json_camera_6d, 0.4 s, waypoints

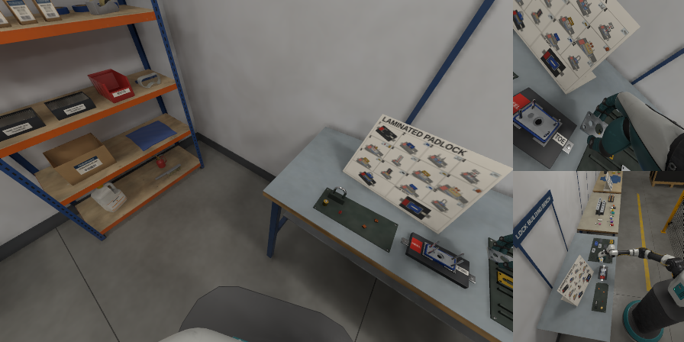R 720 253 558, 0 69 72, 55 -60 58, 35, tips 15 22 124, 24 71 125, 6 71 125, -11 43 56, -22 42 51. Base. Camera 690, 0 -69 -73
{"arm": {"position": [0.720, 0.253, 0.558], "rotation": [-0.837, -0.393, 0.380, 0.547, -0.605, 0.579], "gripper": 0.035, "thumb": [0.015, 0.022, 0.124], "index": [0.024, 0.071, 0.125], "middle": [0.006, 0.071, 0.125], "ring": [-0.011, 0.043, 0.056], "little": [-0.022, 0.042, 0.051]}, "base": [0.000, 0.000, 0.000]}

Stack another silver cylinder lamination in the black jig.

{"arm": {"position": [0.722, 0.254, 0.557], "rotation": [-0.837, -0.394, 0.379, 0.547, -0.606, 0.578], "gripper": 0.020, "thumb": [0.017, 0.043, 0.119], "index": [0.023, 0.061, 0.123], "middle": [0.006, 0.061, 0.122], "ring": [-0.011, 0.043, 0.056], "little": [-0.022, 0.042, 0.051]}, "base": [0.010, 0.032, 0.010]}
